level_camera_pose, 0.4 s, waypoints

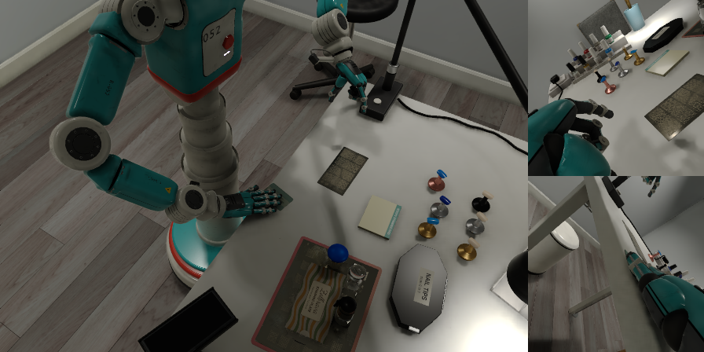R -30 751 481, 30 95 12, 88 -32 34, 20, tips 36 69 49, 18 95 63, 3 102 66, -12 96 64, -26 82 56. L 177 638 679, -12 92 -39, -79 15 59, 47, tips 10 8 79, 10 -70 80, 4 -29 49, -6 -27 44, -14 -26 39. Camera 1469, 0 79 61, 100 0 0
R492688370530595512588468534020t500500500i500500500m500500500r500500500l500500500 L544660420488592461421515559047t500500500i500500500m500500500r500500500l500500500

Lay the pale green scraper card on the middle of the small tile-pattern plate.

R492689373525595516580470553005i500494505m501493507r501495505l500500499 L544660420488591461421515559047i500501500m500500499r500501499l500500499
